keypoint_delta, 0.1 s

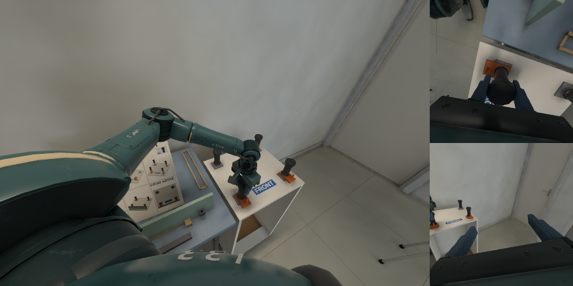R 474 267 -136, 33 12 94, 89 -38 -26, 110. L 116 529 352, 0 100 0, -54 0 84, 45. Base. Head 33 39. Camera 1333, 0 63 78, 100 0 0

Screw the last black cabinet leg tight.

R500500500 L501499502524500504479500497 B500500500
